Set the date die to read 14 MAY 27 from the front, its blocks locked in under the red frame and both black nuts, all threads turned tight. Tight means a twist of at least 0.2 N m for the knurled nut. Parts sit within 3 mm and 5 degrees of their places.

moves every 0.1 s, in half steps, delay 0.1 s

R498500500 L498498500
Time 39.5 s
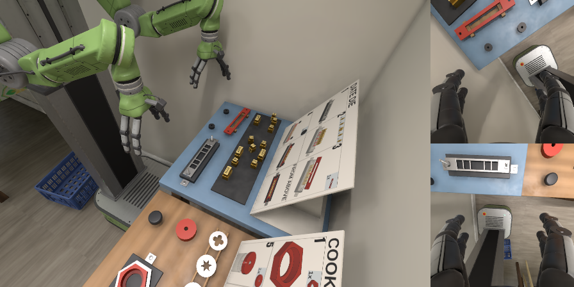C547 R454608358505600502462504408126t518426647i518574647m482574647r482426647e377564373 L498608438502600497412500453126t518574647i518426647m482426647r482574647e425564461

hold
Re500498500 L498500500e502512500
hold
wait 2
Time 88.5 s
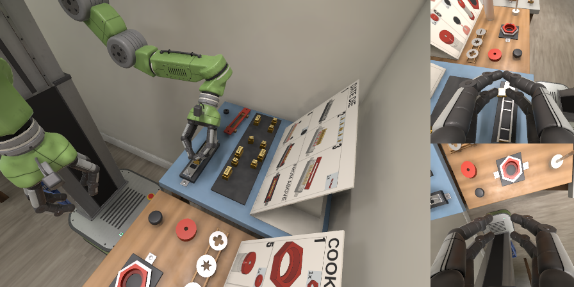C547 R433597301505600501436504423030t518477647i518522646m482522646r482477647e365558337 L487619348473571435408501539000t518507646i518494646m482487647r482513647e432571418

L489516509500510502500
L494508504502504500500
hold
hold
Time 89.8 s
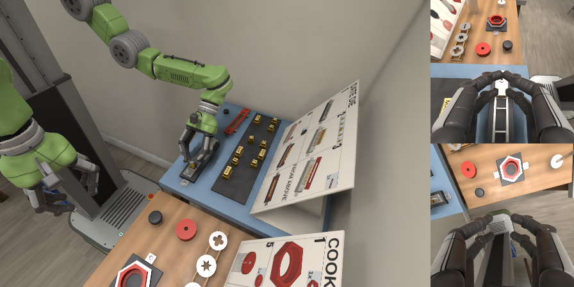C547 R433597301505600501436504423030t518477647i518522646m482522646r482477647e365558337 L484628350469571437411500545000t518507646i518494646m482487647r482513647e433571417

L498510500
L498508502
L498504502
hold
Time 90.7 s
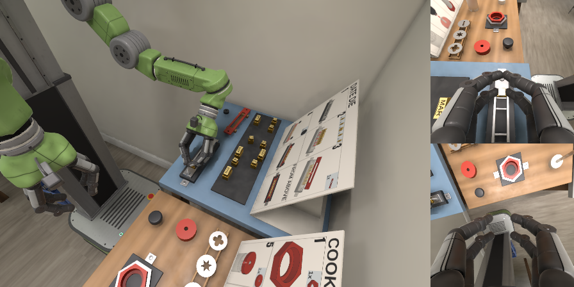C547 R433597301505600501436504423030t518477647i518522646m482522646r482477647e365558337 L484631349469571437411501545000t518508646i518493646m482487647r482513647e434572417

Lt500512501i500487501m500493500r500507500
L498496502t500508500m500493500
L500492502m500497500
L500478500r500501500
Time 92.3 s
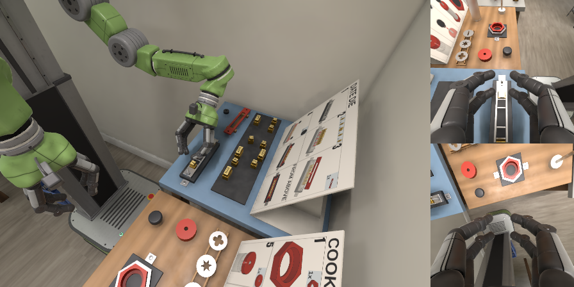C547 R433596300506600500436504423030t518477647i518522646m482522646r482477647e367558336 L485619349469571437411501545024t518520647i518480647m482480647r482520647e434570416

L504502494502500500500 B535486501
B543483501
B546482500
B542483500
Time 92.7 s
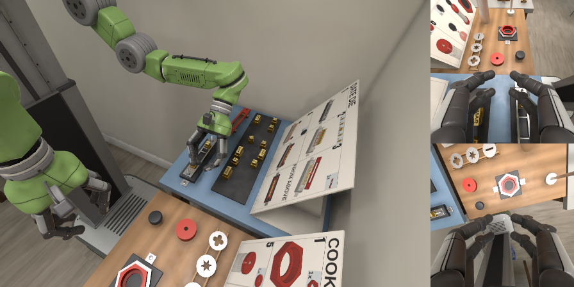C547 R447597286505600501436504423030t518477647i518522646m482522646r482477647e380558322 L498620334469571437410500544024t518520647i518480647m482480647r482520647e446570403

B535486500
B524490500
L489492513 B511495500
hold
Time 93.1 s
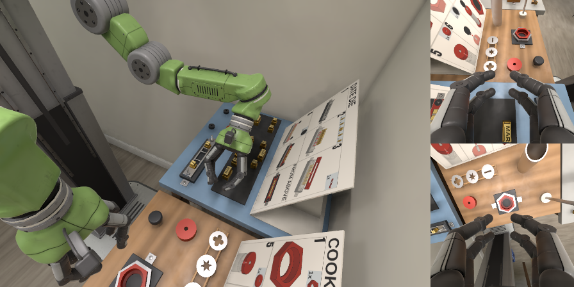C547 R455597276505600501436504423030t518477647i518522646m482522646r482477647e387558313 L507620324469572438410500545024t518520647i518480647m482480647r482520647e453571394

hold
hold
hold
hold
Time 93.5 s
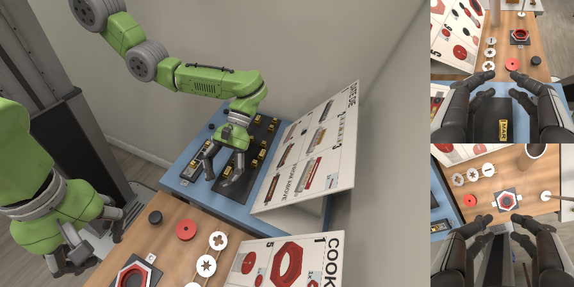C547 R454596278506600500436504423030t518477647i518522646m482522646r482477647e387558313 L505619326469571437410500544024t518520647i518480647m482480647r482520647e454570394

hold
hold
hold
hold
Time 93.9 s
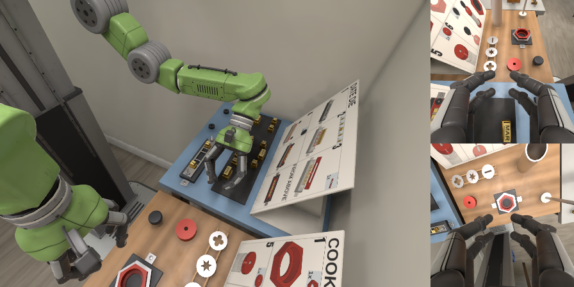C547 R455597277505600501436504423030t518477647i518522646m482522646r482477647e387558313 L506620325469571437410500544024t518520647i518480647m482480647r482520647e454570394

L510492527500496500500
L528490554502490500500
L542492579504484498500
L549498597504480498500
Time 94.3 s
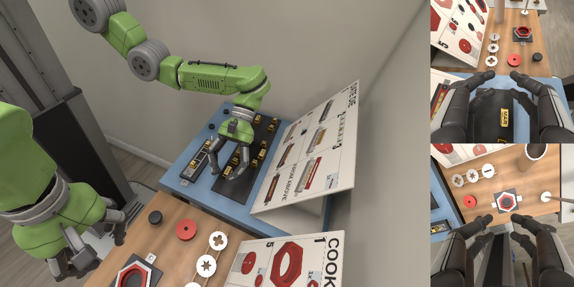C547 R454597277505600501436504423030t518477647i518522646m482522646r482477647e387558313 L512618336474572436408500538024t518520647i518480647m482480647r482520647e454570397

L552498607504478500500
L552500609504480500500
L554498606504480498500
L554498604506478498500
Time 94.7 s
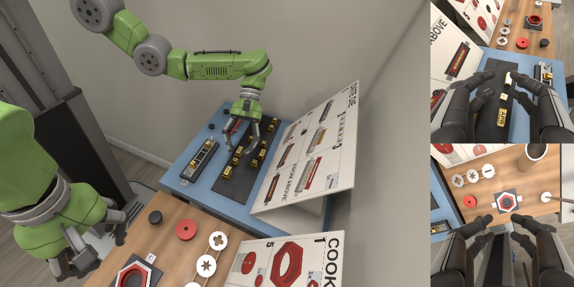C547 R454596277505600501436504423030t518477647i518522646m482522646r482477647e387558313 L524618359484574434403500523024t518520647i518480647m482480647r482520647e456569405

L551500601506478500500
L547502595506482500500
L537510576504486498500
L526518552504488498500
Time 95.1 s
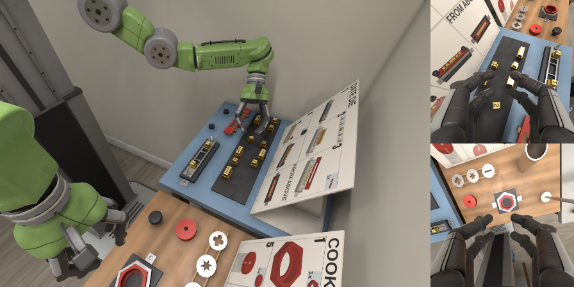C547 R455597277505600501436504423030t518477647i518522646m482522646r482477647e387558313 L534620378494576435400500510024t518520647i518480647m482480647r482520647e462567411

L512524527
L503524510502496500500
L498516502
hold
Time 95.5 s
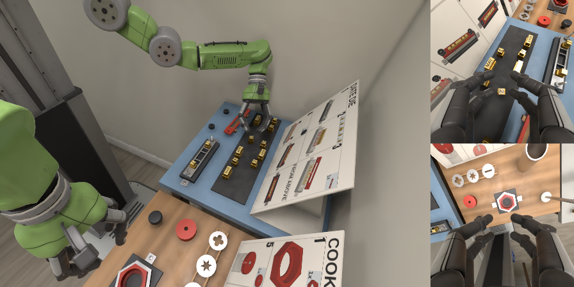C547 R455597277505600501436504423030t518477647i518522646m482522646r482477647e387558313 L536625382496576435400500506024t518520647i518480647m482480647r482520647e463567412

hold
hold
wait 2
L500498498
hold
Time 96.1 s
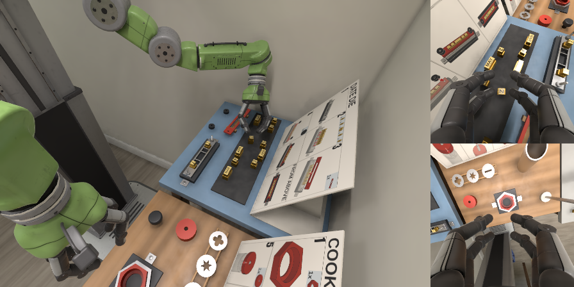C547 R455597277505600501436504423030t518477647i518522646m482522646r482477647e387558313 L537625382496576436400500506024t518520647i518480647m482480647r482520647e463567412

hold
hold
L498510496
L498524494
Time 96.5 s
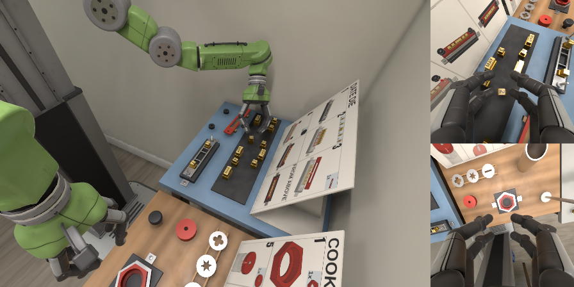C547 R455597277505600501436504423030t518477647i518522646m482522646r482477647e387558313 L537625382496577436400500506024t518520647i518480647m482480647r482520647e463567412

L498530496
L498528498
L498522500
L496514500
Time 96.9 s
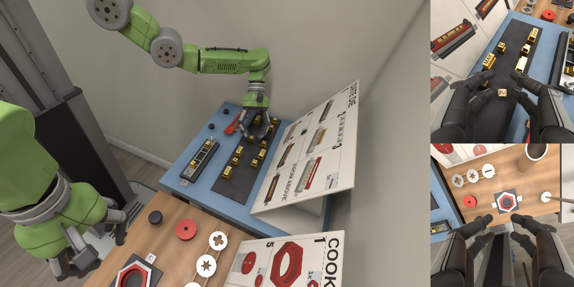C547 R455597277505600501436504423030t518477647i518522646m482522646r482477647e387558313 L537632381496576436400500506024t518520647i518480647m482480647r482520647e464568412

L496506500
L498500500
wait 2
Lt500495500i500505500m500505500r500495500
hold
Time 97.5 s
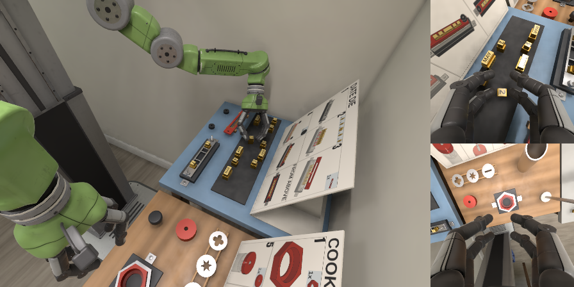C547 R455597277505600501436504423030t518477647i518522646m482522646r482477647e387558313 L537633381496576436400500506024t518520647i518480647m482480647r482520647e464568412

Lt500495500i500505500m500505500r500495500
Lt500495500i500505500m500505500r500495500
Lt500495500i500505500m500505500r500495500
Lt500495500i500505500m500505500r500497500
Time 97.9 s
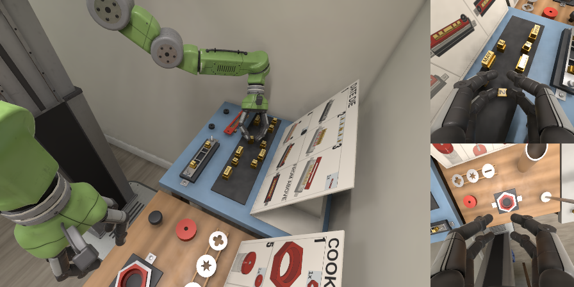C547 R455597277505600501436504423030t518477647i518522646m482522646r482477647e387558313 L537633381496576436400500506010t518513647i518486647m482486647r482514647e464568412

Lt500495500i500505500m500500499r500500499
Lt500495500i500505500m500500499
Lt500495500i500506500
Lt500499499i500503498m500505498r500495498
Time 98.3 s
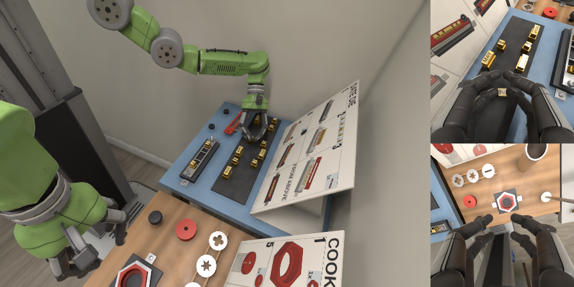C547 R455597277505600501436504423030t518477647i518522646m482522646r482477647e387558313 L537633381496576436400500506000t518507647i518492647m482486647r482515647e464568412

Lt500495497i500509495m500512496r500488496
Lt500499498i500504497m500507498r500493498
hold
hold
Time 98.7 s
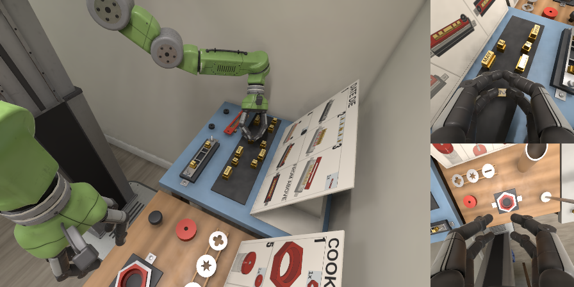C547 R455597277505600501436504423030t518477647i518522646m482522646r482477647e387558313 L537633381496576436400500506000t518507646i518494646m482487647r482513646e464568412

L496482498500502500500
L496454498502504500500
L490440495508520497500
L477446486516546497500e527480482
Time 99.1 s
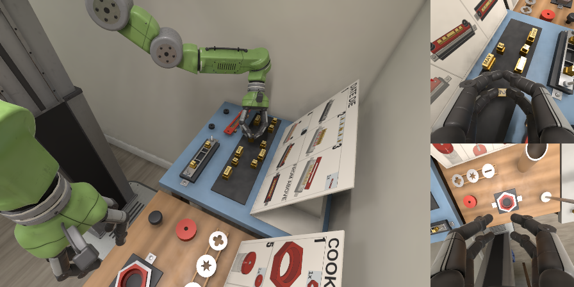C547 R455597277505600501436504423030t518477647i518522646m482522646r482477647e387558313 L536627381495577437400500509000t518507646i518494646m482487647r482513646e464567411

L469460480524566494500e534476474
L464474478526574492500e528480466
L460484477521576488500
L454494479519574487500
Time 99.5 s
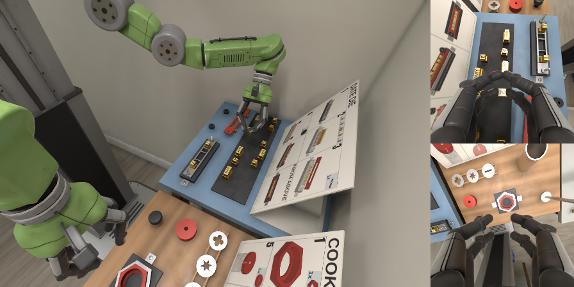C547 R455597277505600501436504423030t518477647i518522646m482522646r482477647e387558313 L529620378474587458416501554000t518507646i518494646m482487647r482513646e468563405

L453498481517576487500
L453498481513576485500e480498467
L455500483509576485500
L455500485505576488500
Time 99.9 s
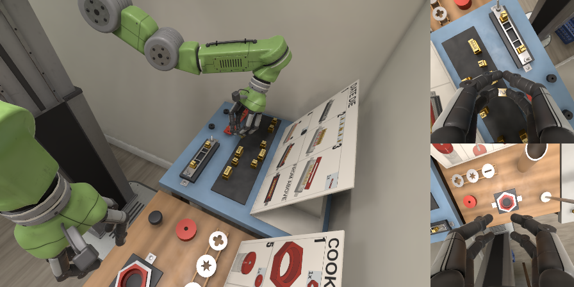C547 R455596277505600501436504423030t518477647i518522646m482522646r482477647e387558313 L520620375469594485457501590000t518507646i518494646m482487647r482513646e462564398

L457500485503576492500
L459500487502576494500
L461500487500576496500
L463500487500576500500
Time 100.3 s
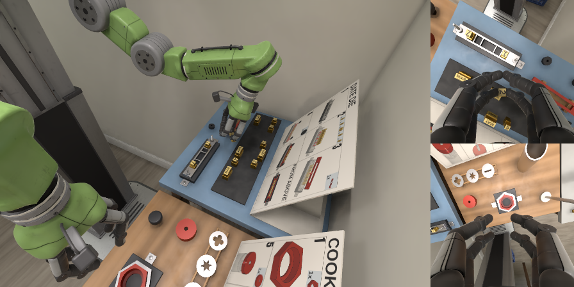C547 R455597277505600501436504423030t518477647i518522646m482522646r482477647e387558313 L511620372473596504513500599000t518507646i518494646m482487647r482513646e454567395

L463498487502576504500
L465498486504576506500
L467498484507576508500
L469498482509576509500
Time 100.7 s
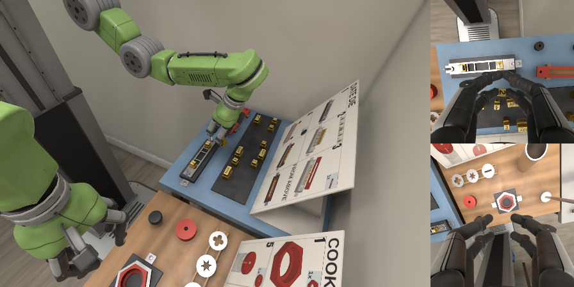C547 R454597277505600501436504423030t518477647i518522646m482522646r482477647e387558313 L504620369477595520566499576000t518507646i518494646m482487647r482513646e449566392

L469498482513574509500
L469498480517574509500
L468498478521574507500
L466498476522572504500
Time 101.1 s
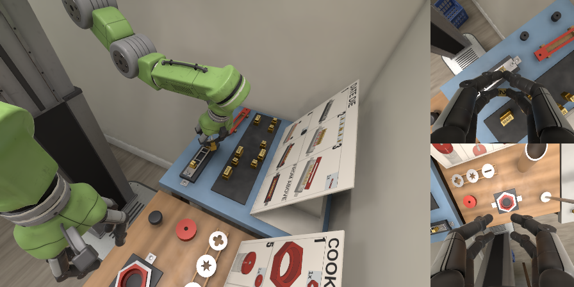C547 R455597277505600501436504423030t518477647i518522646m482522646r482477647e387558313 L498620366489591541596499528000t518507646i518494646m482487647r482513646e444565388

L466498478524570502500
L468500478524568500500
L473502480520558497500
L477504486514544497500
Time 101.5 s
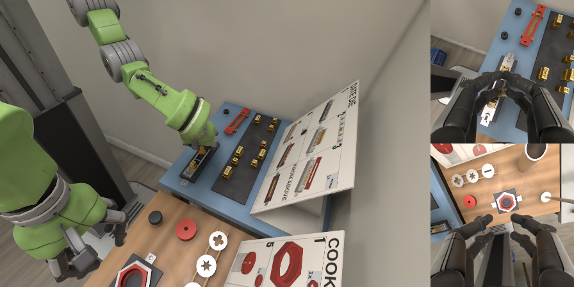C547 R454597277505600501436504423030t518477647i518522646m482522646r482477647e387558313 L492619361514582556597500477000t518507646i518494646m482487647r482513646e435570388

L481510489510530497500
L485518493508520497500
L492516497504514498500
hold
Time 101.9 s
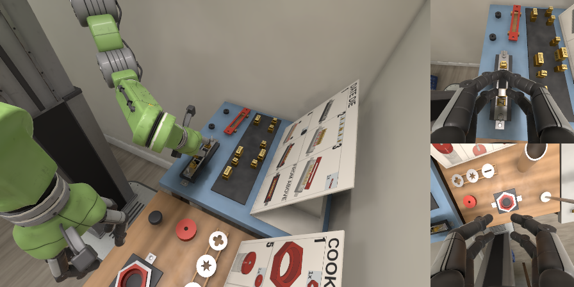C547 R454597277505600501436504423030t518477647i518522646m482522646r482477647e387558313 L489622359528577558590500456000t518507646i518494646m482487647r482513646e432575389

L498500500
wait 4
L498500502
hold
hold
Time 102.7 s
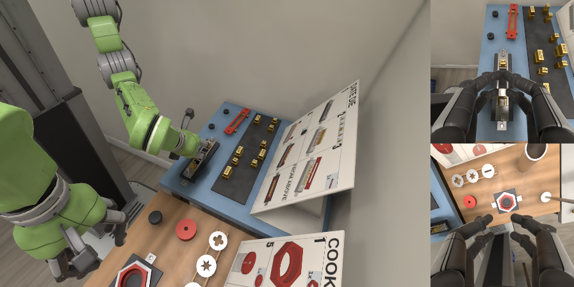C547 R454597277505600501436504423030t518477647i518522646m482522646r482477647e387558313 L488623359529577557589500455000t518507646i518494646m482487647r482513646e432575389

hold
L500508502500498500500
L502516502
L500520500500498500500
L500518500
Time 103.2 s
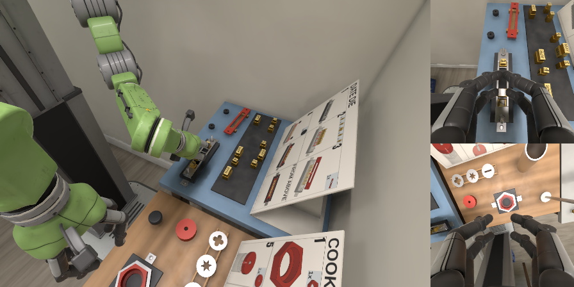C547 R454597277505600501436504423030t518477647i518522646m482522646r482477647e387558313 L489625359528577558590500456000t518507646i518494646m482487647r482513646e432575389

L498514500
L498512502
L498512502
L498512502
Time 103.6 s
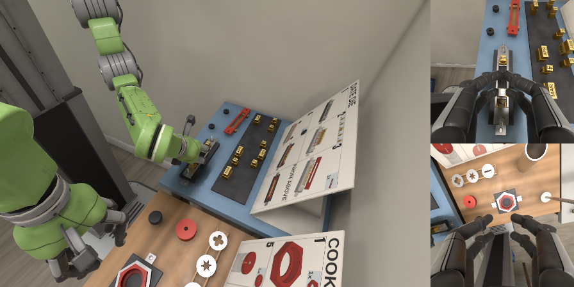C547 R454597277505600501436504423030t518477647i518522646m482522646r482477647e387558313 L489629359528577558590500456000t518507646i518494646m482487647r482513646e432576389

L498512502
L498510500
hold
hold
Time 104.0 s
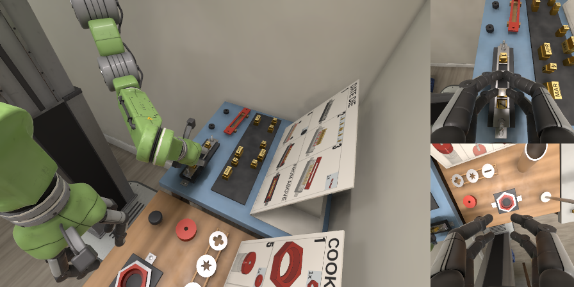C547 R454597277505600501436504423030t518477647i518522646m482522646r482477647e387558313 L489631358528577558590500456000t518507646i518494646m482487647r482513646e432576388

hold
Lt500499499i500501499m500505498r500495498
Lt500505500i500495500m500500499r500500499
Lt500511501i500489501m500495500r500505500
Lt500512501i500487501m500493500r500506500
L498498502r500506501
